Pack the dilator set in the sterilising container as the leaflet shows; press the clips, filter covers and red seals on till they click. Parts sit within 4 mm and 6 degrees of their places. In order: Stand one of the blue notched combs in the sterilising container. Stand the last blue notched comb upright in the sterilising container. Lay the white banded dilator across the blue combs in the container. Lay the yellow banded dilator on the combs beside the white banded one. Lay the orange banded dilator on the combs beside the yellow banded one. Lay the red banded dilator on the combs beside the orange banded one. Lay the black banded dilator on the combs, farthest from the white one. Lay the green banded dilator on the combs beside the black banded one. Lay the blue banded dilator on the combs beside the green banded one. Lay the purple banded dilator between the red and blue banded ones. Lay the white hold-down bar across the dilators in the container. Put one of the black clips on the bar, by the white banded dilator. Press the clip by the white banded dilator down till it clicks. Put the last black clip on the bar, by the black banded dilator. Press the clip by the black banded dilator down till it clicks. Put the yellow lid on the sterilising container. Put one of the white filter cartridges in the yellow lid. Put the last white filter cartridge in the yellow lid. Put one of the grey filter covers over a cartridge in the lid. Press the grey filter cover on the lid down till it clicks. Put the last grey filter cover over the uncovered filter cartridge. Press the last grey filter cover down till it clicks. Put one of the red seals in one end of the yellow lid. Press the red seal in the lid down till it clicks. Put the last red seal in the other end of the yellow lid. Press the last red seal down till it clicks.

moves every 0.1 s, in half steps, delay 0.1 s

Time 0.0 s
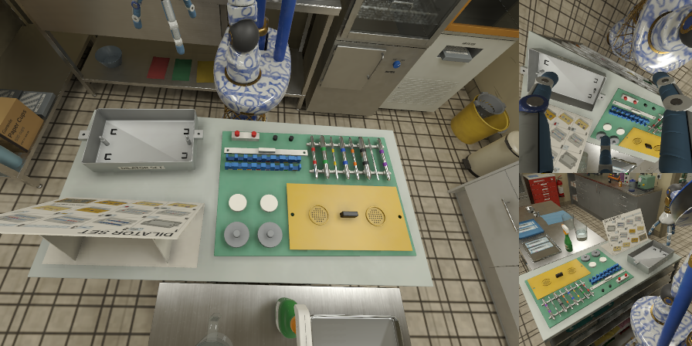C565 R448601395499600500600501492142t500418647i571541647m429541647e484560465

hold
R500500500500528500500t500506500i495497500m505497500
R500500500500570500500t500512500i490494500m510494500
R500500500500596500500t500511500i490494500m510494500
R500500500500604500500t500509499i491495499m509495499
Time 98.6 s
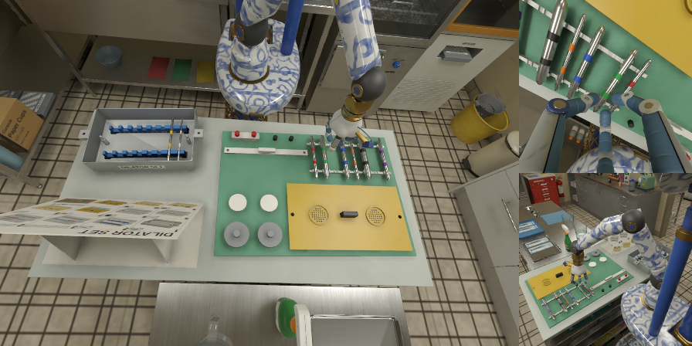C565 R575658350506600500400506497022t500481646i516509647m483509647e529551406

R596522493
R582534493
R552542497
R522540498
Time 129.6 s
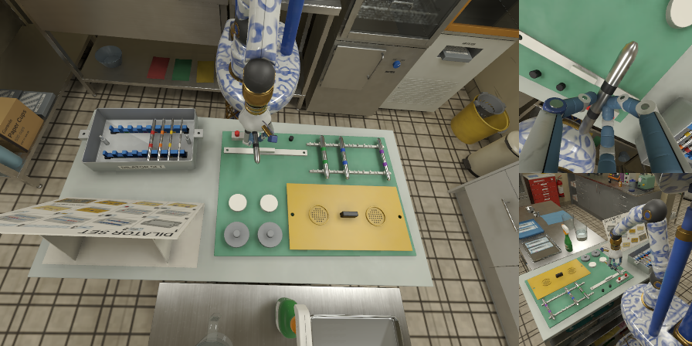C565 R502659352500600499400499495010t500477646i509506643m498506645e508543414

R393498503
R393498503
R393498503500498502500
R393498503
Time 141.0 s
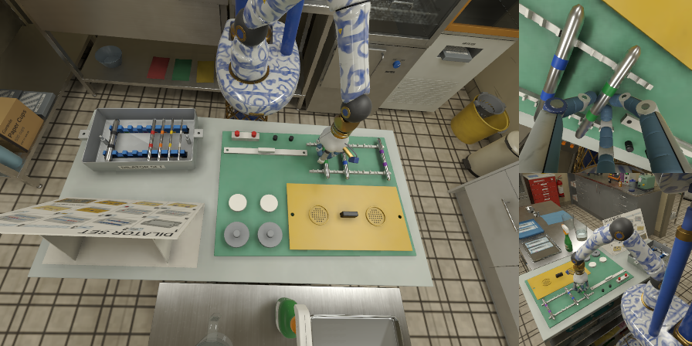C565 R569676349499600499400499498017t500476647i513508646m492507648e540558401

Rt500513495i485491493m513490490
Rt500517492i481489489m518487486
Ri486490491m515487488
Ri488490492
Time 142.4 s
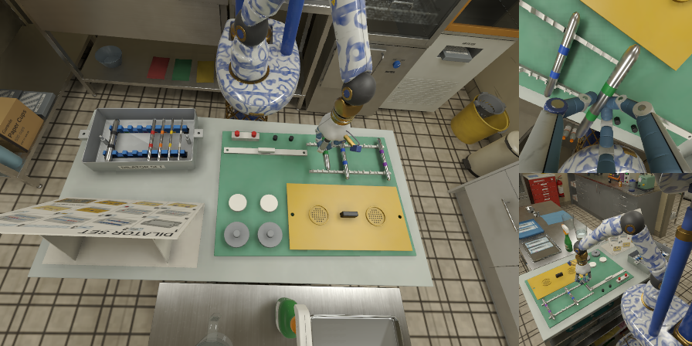C565 R561660349498600499400498498009t500478647i507505645m495505646e530550408

R397484504499498508500
R397494504500498510500
R397498504500500510500
R393500505500500510500m512486489
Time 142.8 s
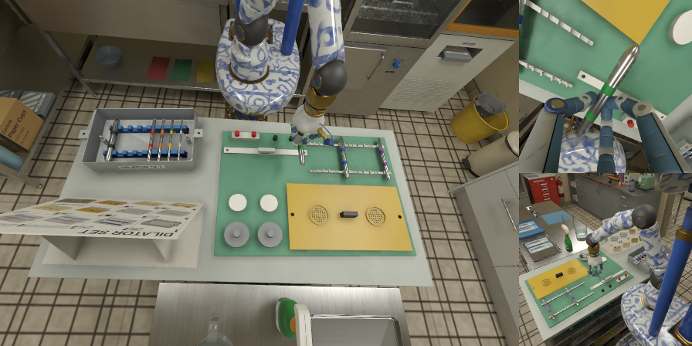C565 R538656350493600498400493497009t500477647i507505645m495505646e520545413

R394498507500498510500
R397498506499498508500
R397498504499500508500
R395500505500500510500t499518492i490490493m511486490
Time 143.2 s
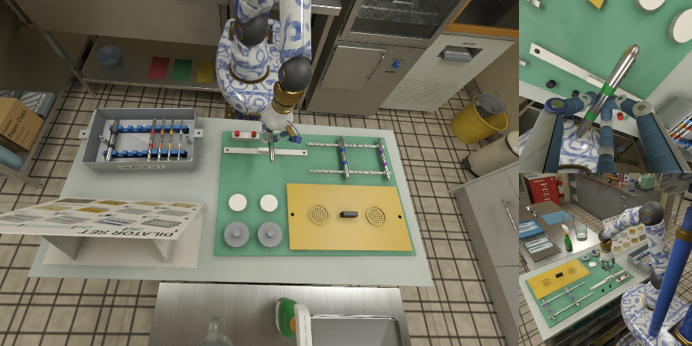C565 R515656351487599498401487496009t500477647i507504645m495505646e513543416

R397498504500498510500
R397498504500498510500
R397500504500500510500
R397500504499500508500
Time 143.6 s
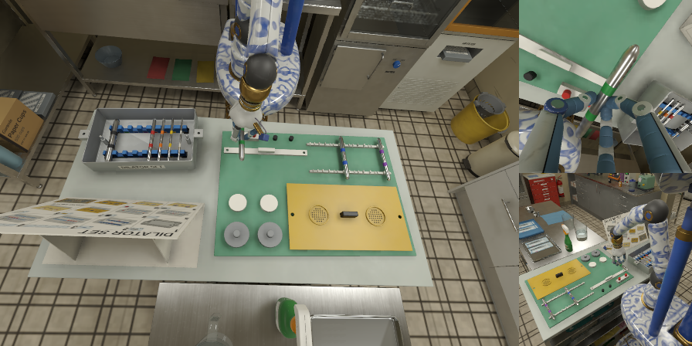C565 R491656352480598498402480495009t500477647i507504645m495504646e508542416

R397498502499498508500
R395498505500498510500
R395498505500500510500
R397498504500500510500
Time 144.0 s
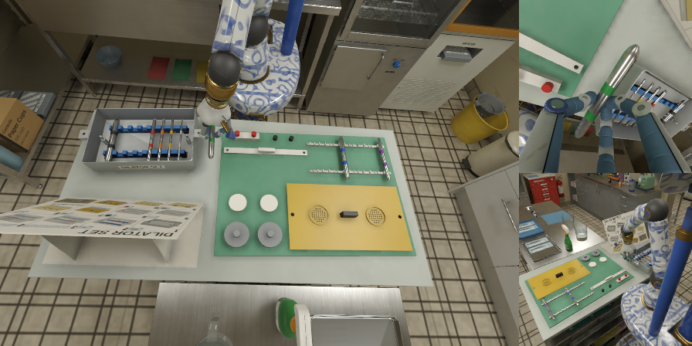C565 R468656353474597498404474495009t500477647i507504645m495504646e505543413

R397498502500498510500t499519491i491491494m510486491
R397498502500498510500t500517492i486492490m516490488
R395498505500500510500
R395498503499500508500
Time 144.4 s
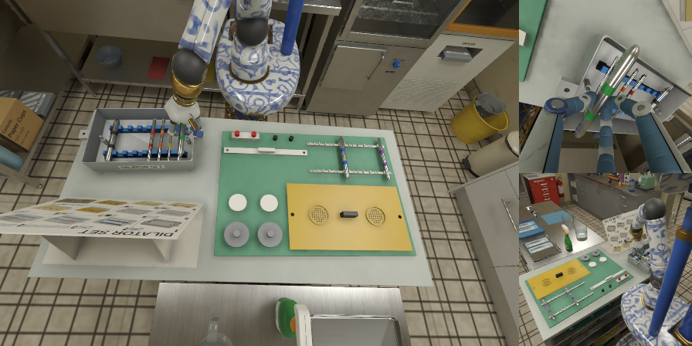C565 R445656355468595498405468494009t500477647i507504645m495504646e501545407

R397498502499498508500
R395500503498498511500
R397502504498500511500
R397508502499500508500
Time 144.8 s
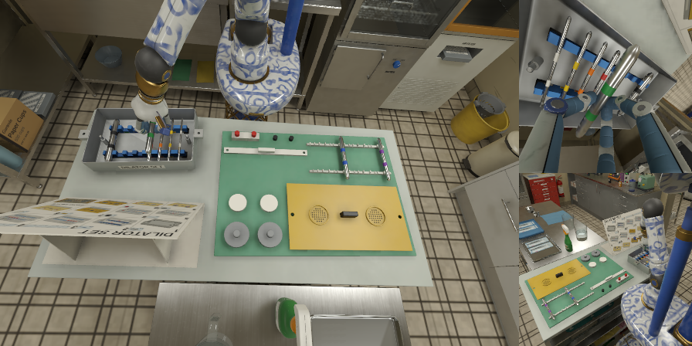C565 R421656356462593498408462493009t500477647i507505644m496505646e493548400

R399518502499498508500
R413536503
R431548502499500504500
R461550499
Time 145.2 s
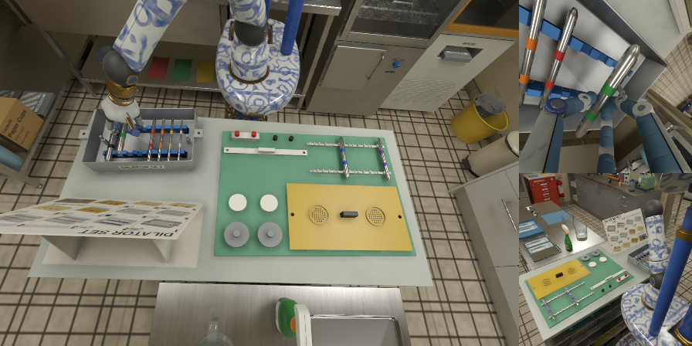C565 R400661357458591498410458493009t500477647i507505644m496505646e481555392

R487542498
R500522498
R502506500
hold
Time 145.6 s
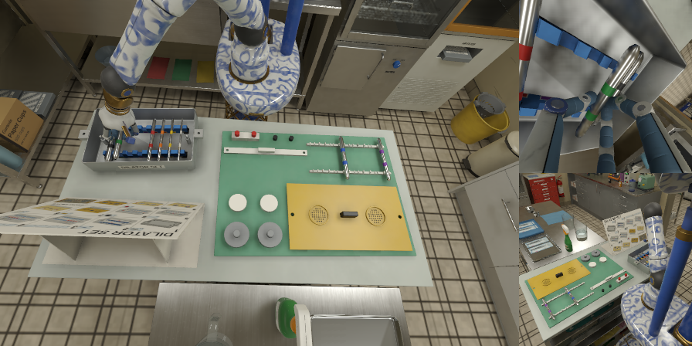C565 R394670357457590497410457493009t500477647i507505644m496505646e476560388

hold
hold
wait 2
R498508498
R497518496502502500500
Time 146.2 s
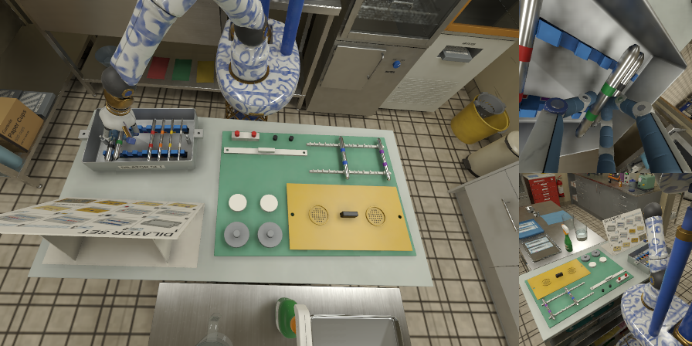C565 R394670357457590497410457493009t500477647i507505644m496505646e476560388

R499522496
R502518498502500502500
R500508500
R500502502
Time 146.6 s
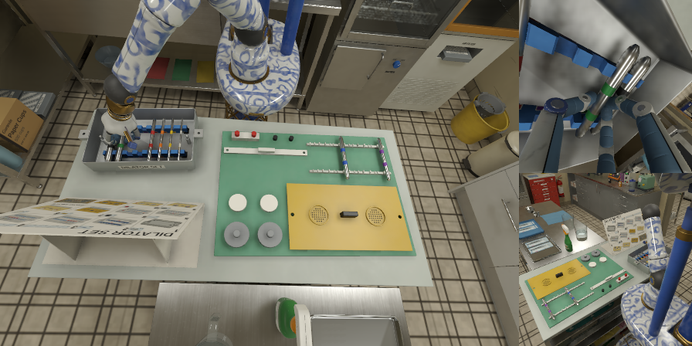C565 R394675356457590499410457493009t500477647i507505644m496505646e475564384

hold
Ri486491491
R500500500t500513495i490493494m512491492
Rt500504498i496498498m504497497
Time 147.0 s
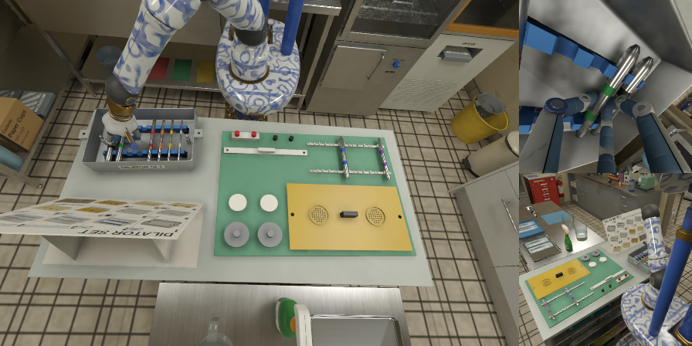C565 R394675356456590499410456493009t500477647i507505644m496505646e475564384

Rt500499500i501500500m499500500
Rt500499500i501500500m499500500
Rt500499500i502501500m499501500
Rt500498500i502501500m498501500
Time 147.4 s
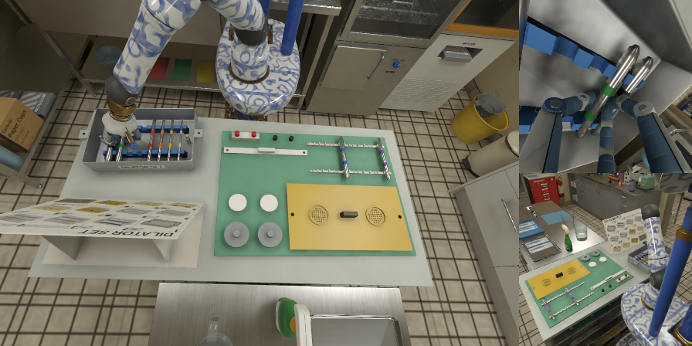C565 R394675356456590499410456493013t500475648i508506645m494506646e475564384

Rt500495499i507503500m493503499
Rt500492499i512506501m484507500
Rt500496499
Rt500501500i508504502
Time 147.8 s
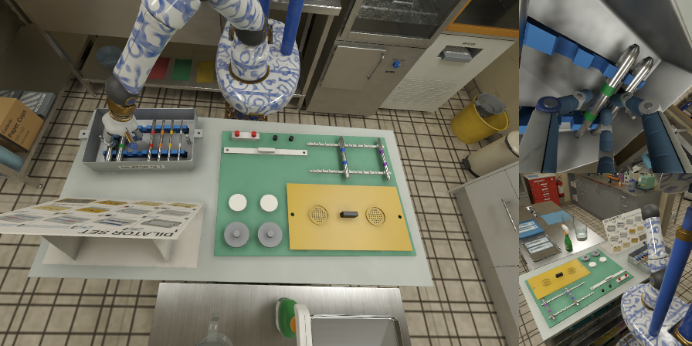C565 R394675356456590499410456493030t500468647i516510645m485510646e475564384

Rt500504500i505503501m494503501
Rt500505500i504502501m496503501
Rt500504500m496503501
Ri503503501
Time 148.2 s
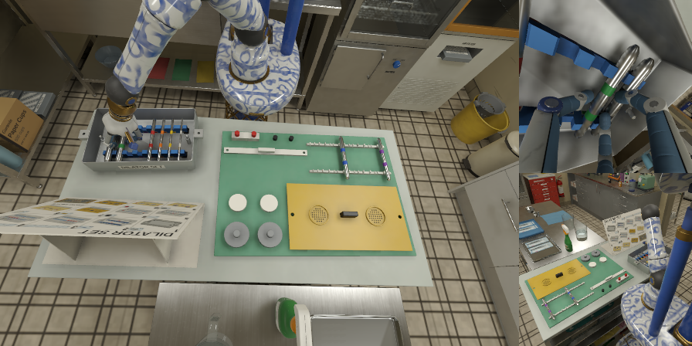C565 R394675356456590499410456493035t500473647i522512646m478511646e475564384

Rm497504502
R498496500m497504502
R498478500
R502456500i502503501
R520438498i499500500m501499500
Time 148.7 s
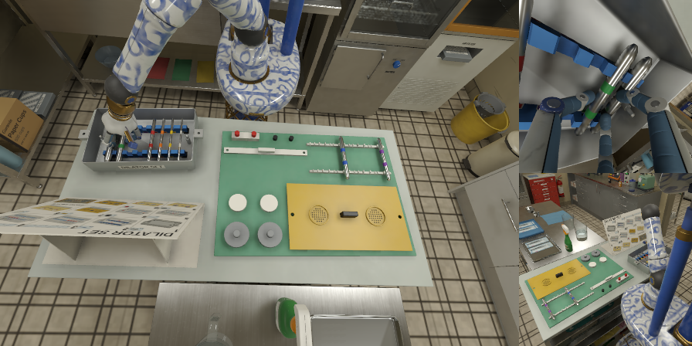C565 R394673356456590499410456493038t500474647i523514647m476515647e475563385

R544430498500500498500t500502500i498498500m503497499
R573444497501502496500t500505499i494496498m507495498
R593464497501502496500t500501500i498498500m502498500
R601482496501500494500
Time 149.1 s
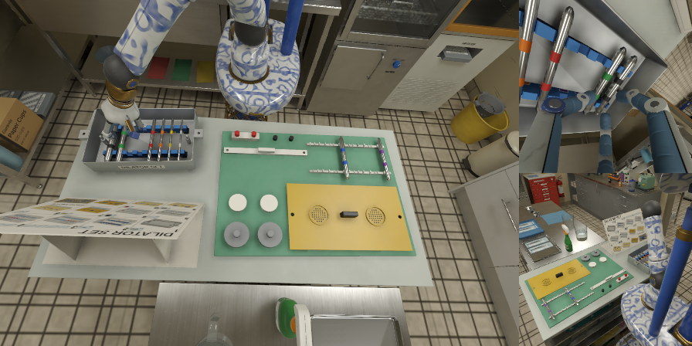C565 R403660356458591499410458493033t500476647i522513647m478513647e485554392

R607492497501500492500m499501500
R607496497501502492500
R607500495501502492500
R607502495503502491500
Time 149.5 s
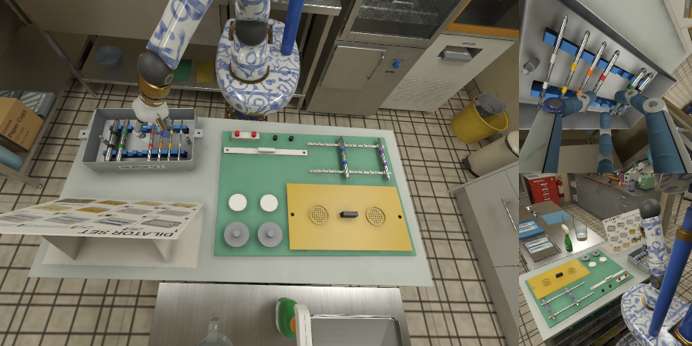C565 R427657355462592498408462494032t500476647i521512647m479512647e497548399

R605500497502500489500
R607500497500500490500
R607500497501502492500
R609500495501502492500
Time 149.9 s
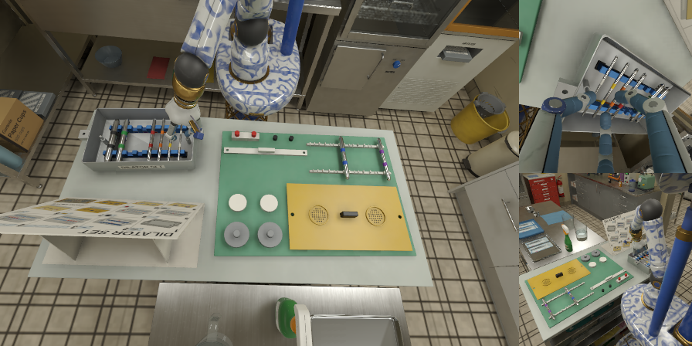C565 R450657354467595499406467494033t500476647i521512647m479512646e505545407

R607500495500500490500
R605498495500500490500
R605500497500502490500
R607500497501502492500
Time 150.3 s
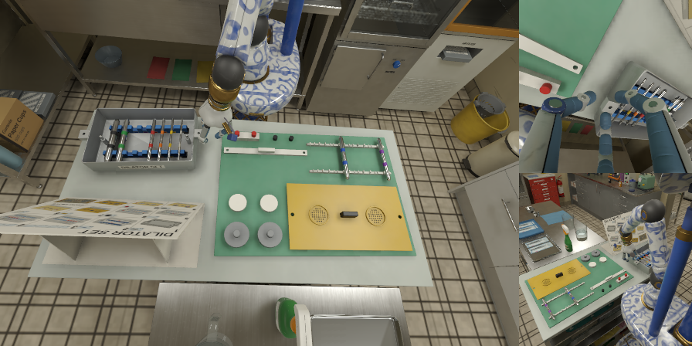C565 R474657353473596499404473495033t500476647i521512647m479512646e509543413

R605500495501500492500
R607500495500500490500
R607500497502500489500
R605500497500500490500
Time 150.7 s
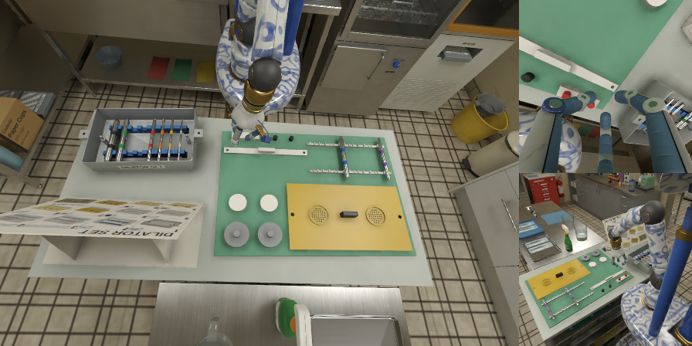C565 R498657352479598499402479496033t500476647i521512647m479512646e512543415

R605500495500502490500
R605498495501502492500
R605500495501500492500
R607500495500500490500
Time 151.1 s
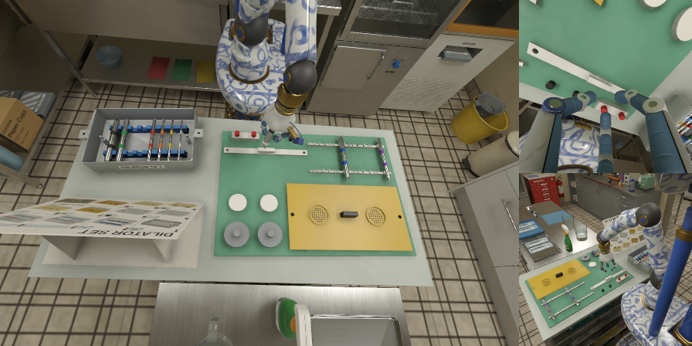C565 R522657351484599499401484497033t500476647i521512647m479512646e518544414

R605500495500502490500
R605500495500500490500
R605500495500500490500
R605500495500502490500
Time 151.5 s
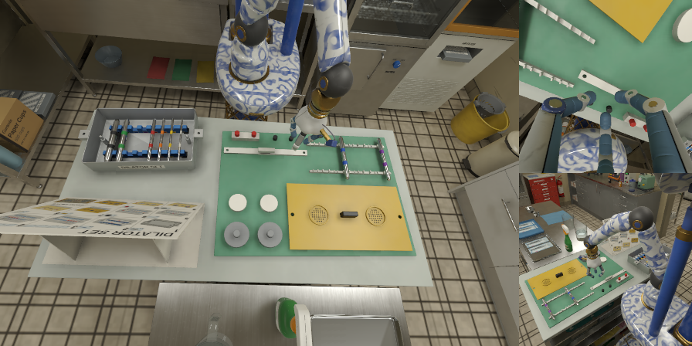C565 R546657351491600499400491497033t500476647i521512647m479512646e526547412

R605500495499500492500
R603504494499500492500
R603510496501502492500
R595524495
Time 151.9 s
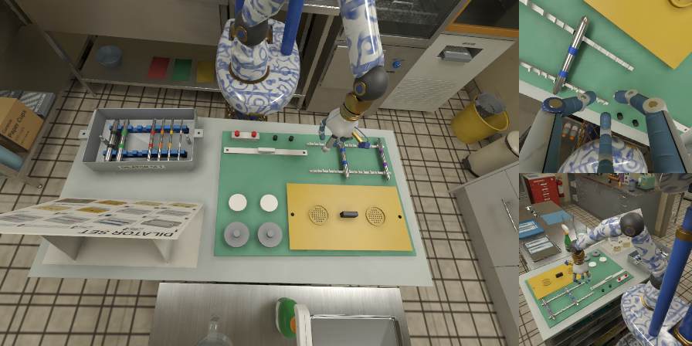C565 R569657350496600499400496497033t500476647i521512647m479512646e535552409

R582536495499500496500
R552540497
R522538498
R504524497
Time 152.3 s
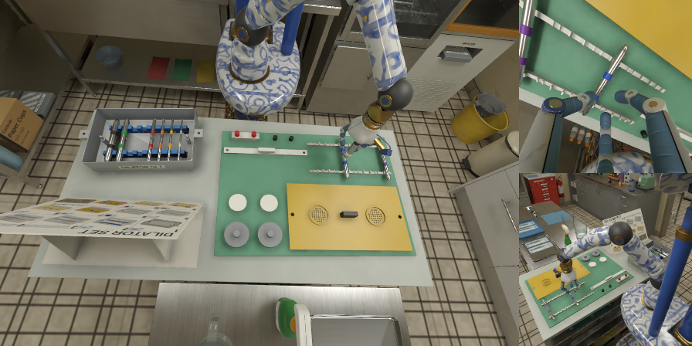C565 R587664349498600500400498498033t500476647i521512647m479512646e546560405

hold
hold
hold
hold
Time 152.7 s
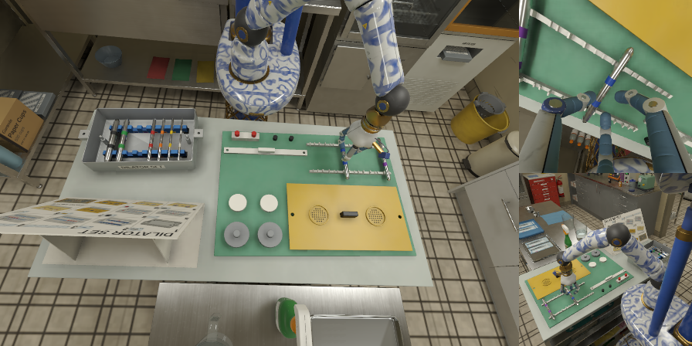C565 R587668349499600500400499498033t500476647i521512647m479512646e547561404

hold
hold
R500518500
R498538500500502500500
R498540500
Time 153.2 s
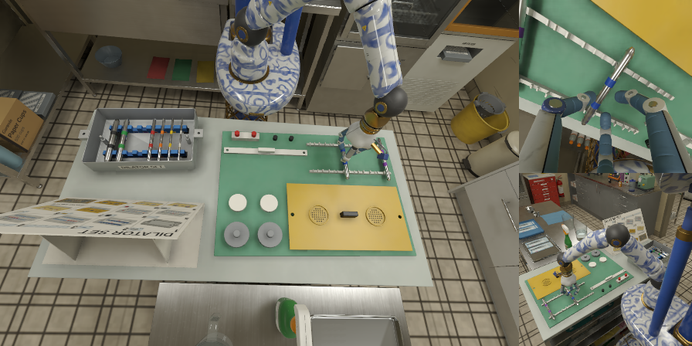C565 R587670349499600499400499498033t500476647i521512647m479512646e547562403

R498534500
R498520500
hold
hold
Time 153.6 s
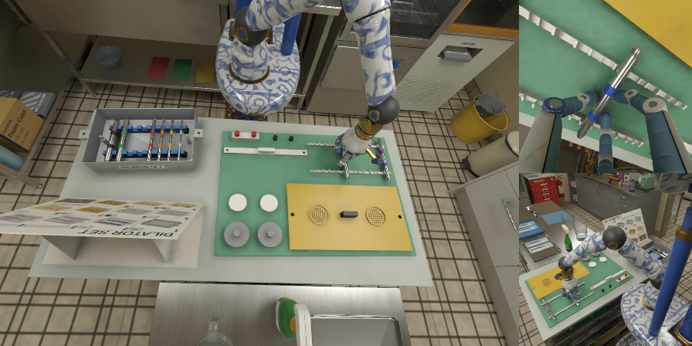C565 R587677349499600500400499499033t500476647i521512647m479512646e550564401

Rt500503500i497498500m502499500
Rt500505500i495497500m504497500
Rt500505500i495497500
Rt500506500i495497500m504497500
R500500500t500500499i495497500m504498500
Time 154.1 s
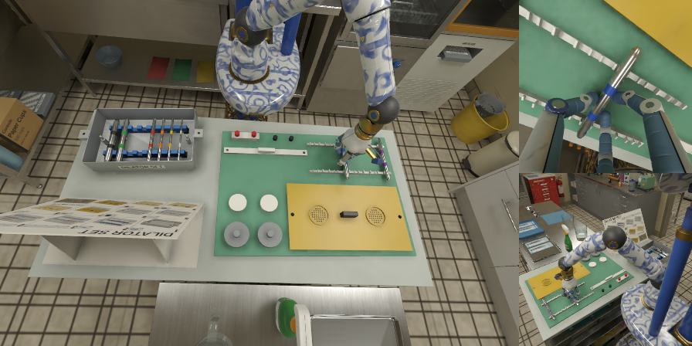C565 R587676349499600499400499499025t500479647i517510647m482510647e550564401

Rt500499499i494497499m504498500
Ri499500499m505497500
Rm505497500
Rm505497500
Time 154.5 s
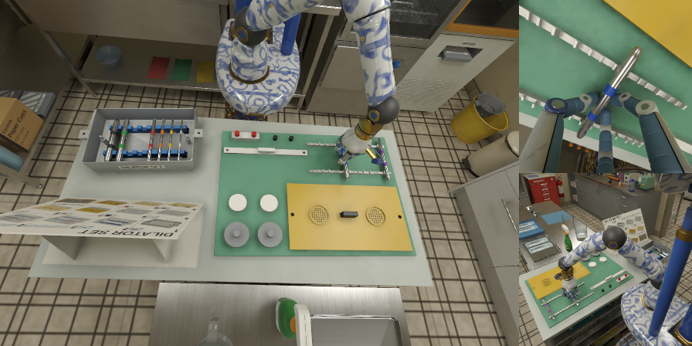C565 R587677349499600499400499499019t500478647i513508647m486508647e550564401

Ri501500500m505496499
Rm506496499
Rm506496499
Ri499499500m502498499
